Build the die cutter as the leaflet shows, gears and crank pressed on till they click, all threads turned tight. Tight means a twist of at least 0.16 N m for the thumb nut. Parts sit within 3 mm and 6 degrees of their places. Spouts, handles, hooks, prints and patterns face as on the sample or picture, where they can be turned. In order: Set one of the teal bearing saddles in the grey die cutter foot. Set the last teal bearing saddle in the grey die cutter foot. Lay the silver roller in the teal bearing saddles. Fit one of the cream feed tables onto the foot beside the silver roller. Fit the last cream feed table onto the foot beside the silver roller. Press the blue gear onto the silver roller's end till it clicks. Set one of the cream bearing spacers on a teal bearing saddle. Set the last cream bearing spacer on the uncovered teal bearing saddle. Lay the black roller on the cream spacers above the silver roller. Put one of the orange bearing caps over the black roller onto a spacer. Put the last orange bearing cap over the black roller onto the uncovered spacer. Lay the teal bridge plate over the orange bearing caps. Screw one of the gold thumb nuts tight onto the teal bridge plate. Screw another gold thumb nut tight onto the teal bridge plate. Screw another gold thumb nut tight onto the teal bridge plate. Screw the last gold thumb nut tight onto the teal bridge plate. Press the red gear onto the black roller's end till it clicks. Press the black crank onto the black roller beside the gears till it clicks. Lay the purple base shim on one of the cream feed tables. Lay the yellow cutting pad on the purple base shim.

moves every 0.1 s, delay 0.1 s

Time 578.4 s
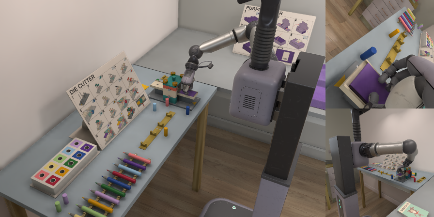C536 R531735607500600500454500411010t514523590i515556591m505536563r492534555e606662627

hold
hold
R500497499
R500494499
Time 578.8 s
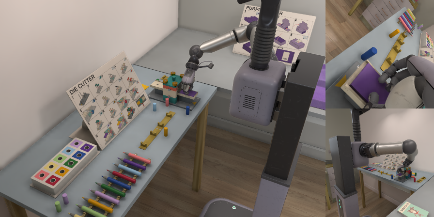C536 R531735607500600500454500411010t514523590i514556591m505536563r492534555e607662627

R500494499
Ri500499500
hold
hold
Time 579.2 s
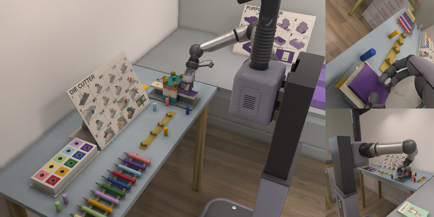C536 R531734607501600500454500411011t514523590i514556592m505536563r492534555e607662627

hold
R500489499
R499478500500501500500t500496500i500504499
R496465502500507500500t499489501i499512499
R491457504500514500500t498487502i498515501
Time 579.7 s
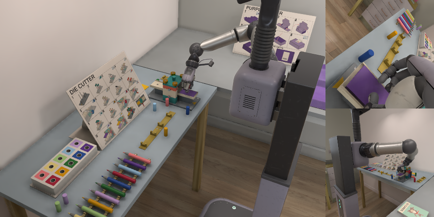C536 R531731608500600500454500411012t514522590i514557592m505536563r492534555e608661627

R480453510501524500500t499489502
R470453517501531500500
R459464524500536500500
R452477528500538500500
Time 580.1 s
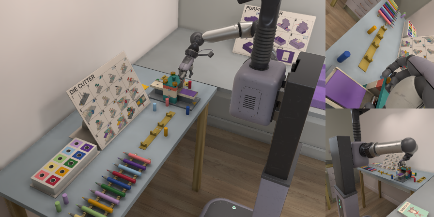C536 R527719610500600500439500421032t513509592i512571593m505536563r492534555e611659626

R449494530500539500500e469483501
R448505529500540501500e464485500
R450514529500540501500e460485498
R451519528501540501500e454483495
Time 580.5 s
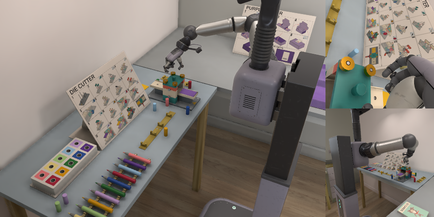C536 R510712620501600500409501459033t513508593i512571593m505536563r492534555e602653626

R452524528501540500500e447483491
R452528527501540500500
R452532528501540500500
R453533528501539501500
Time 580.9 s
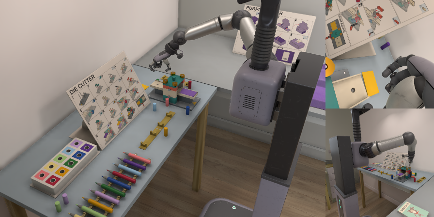C536 R494719630501600499400501505033t513508593i512571593m505536563r492534555e585647623

R456532526501534501500
R461528522501528501500
R470523517501521501500
R479517512501515500500
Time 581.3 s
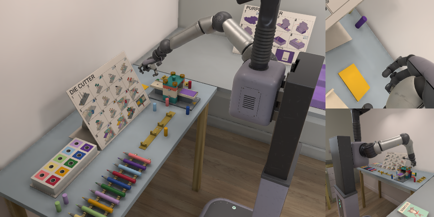C536 R478730639501600499410501544033t513508593i512571593m505536563r492534555e563648615

R489510506
R495504502
hold
hold
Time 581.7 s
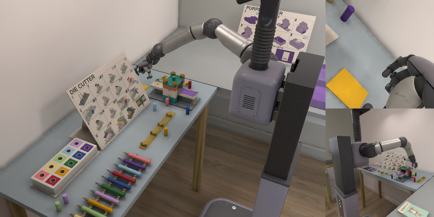C536 R473734642501600499416501555033t513508593i512571593m505536563r492534555e555653611

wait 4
R501499499
hold
hold
R499506497e500506501
R497513496
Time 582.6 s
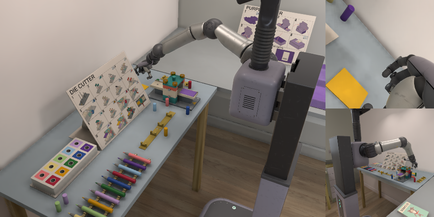C536 R473734642501600500416501555033t513508593i512571593m505536563r492534555e555653611

R495523494500501501500
R493529494
R494530495
R496528496
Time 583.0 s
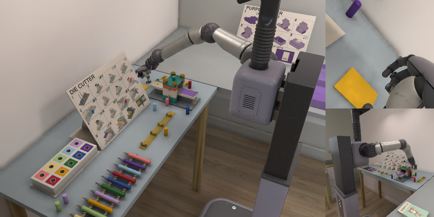C536 R471742641500600500417500556033t513508593i512571593m505536563r492534555e553658610

R498523498
R500518498
R500511498
hold
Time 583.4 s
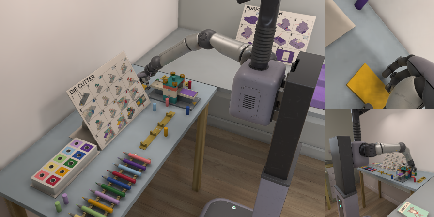C536 R470750640500600500417500556033t513508593i512571593m505536563r492534555e550664608

hold
Rt501499500
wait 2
R500501499t500505498i501495498
R500502499
R500502499t500505499i501495499
